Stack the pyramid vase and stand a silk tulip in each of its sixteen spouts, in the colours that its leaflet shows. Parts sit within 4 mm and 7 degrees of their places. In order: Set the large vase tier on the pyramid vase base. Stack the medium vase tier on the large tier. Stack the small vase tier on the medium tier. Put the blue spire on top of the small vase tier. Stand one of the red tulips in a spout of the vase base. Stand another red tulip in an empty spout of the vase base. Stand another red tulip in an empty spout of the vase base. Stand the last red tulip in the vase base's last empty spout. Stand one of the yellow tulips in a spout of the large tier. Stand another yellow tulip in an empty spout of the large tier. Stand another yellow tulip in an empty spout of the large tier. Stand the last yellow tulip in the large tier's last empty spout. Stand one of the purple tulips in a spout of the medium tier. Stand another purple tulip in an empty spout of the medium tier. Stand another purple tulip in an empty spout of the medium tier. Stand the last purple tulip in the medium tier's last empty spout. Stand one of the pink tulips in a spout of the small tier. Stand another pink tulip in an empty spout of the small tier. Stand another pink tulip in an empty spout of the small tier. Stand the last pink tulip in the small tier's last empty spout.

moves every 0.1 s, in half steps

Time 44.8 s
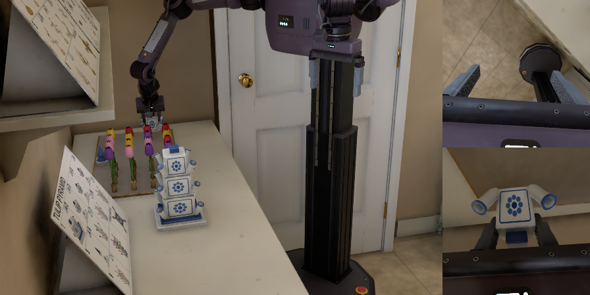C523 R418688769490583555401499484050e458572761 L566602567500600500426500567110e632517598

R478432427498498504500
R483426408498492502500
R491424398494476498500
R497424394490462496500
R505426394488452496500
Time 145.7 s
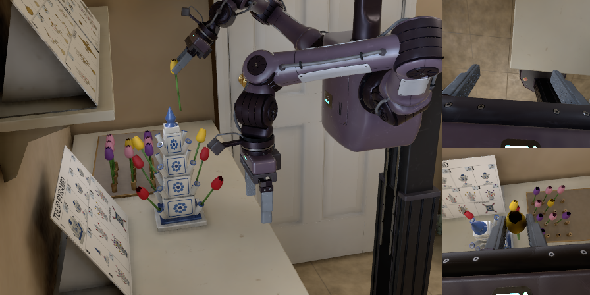C523 R462603635430571490483497599029e536572709 L513641495500600500479500598110e586556482

R583492395512496492500e502380420
R573506390512494490500e509382402
R563520386512492488500e514390385
R547536387516490488500e496420374
R531548387516490486500e470456369
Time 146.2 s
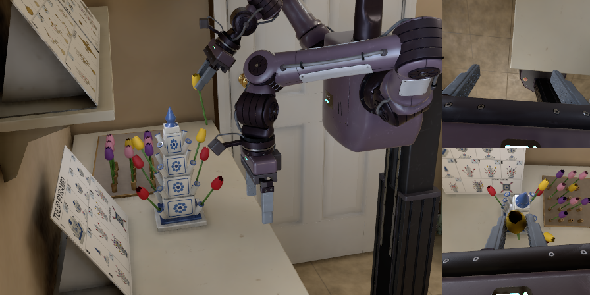C523 R478608604438579497476485596029e537542681 L514641495500600500479500598110e586556482

R509564392515488484500e454486369
R485574400517486483500e450508371
R461580415517486483500e448526380
R442580428516486486500e451540391
R422576444516484486500e451556405
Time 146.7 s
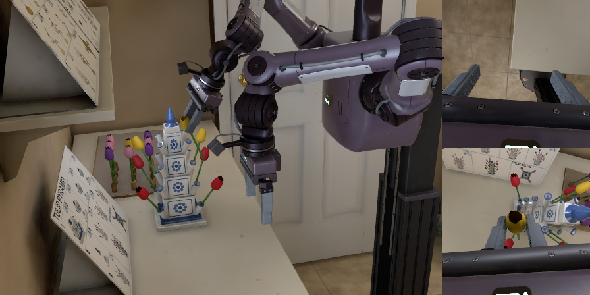C523 R469629578452588505461474589029e525544646 L513641495500600500479500598110e586556482

R409570459514486486500e453568415
R397562477512488488500
R396550489510488490500
R410536501508490494500e474570445
R428524510504494496500e477564461
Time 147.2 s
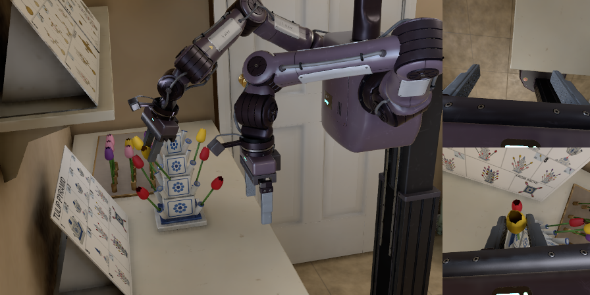C523 R443644573461592510450470581029e515563626 L513641495500600500479500598110e586556482

R447518518e479554477
R461516519500498502500e482544487
R479516519
R492512514
R500504508
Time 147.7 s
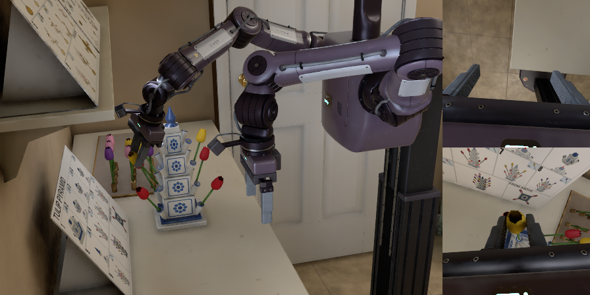C523 R435648576461592509449470580029e512571625 L513641495500600500479500598110e586556482

hold
hold
hold
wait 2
R502500506
R502500508
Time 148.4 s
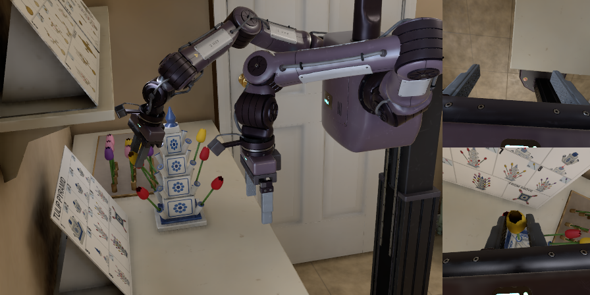C523 R435648576461592509449470580029e511571625 L513641495500600500479500598110e586556482

R504500508
hold
hold
R502504506498500502500
R502512508496500504500
